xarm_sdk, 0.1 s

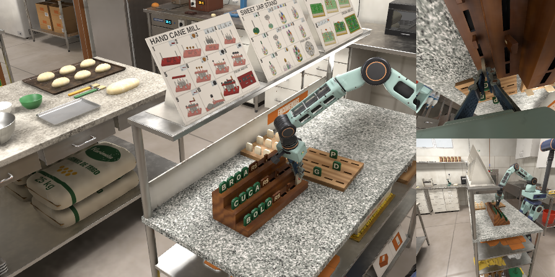R 566 98 81, -2 -42 -91, 100 -4 0, 8. Base. Camera -133 1433 1046, 58 -66 -48, -76 -64 -4
arm.set_servo_cartesian([565.9, 97.5, 80.9, -179.7, 24.7, 87.6])
arm.set_gripper_position(47)
base.move(0.0, 0.0, 0.0)

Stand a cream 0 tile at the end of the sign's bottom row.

arm.set_servo_cartesian([565.9, 97.5, 75.5, -179.9, 24.7, 87.6])
arm.set_gripper_position(0)
base.move(0.0, 0.2, 0.0)
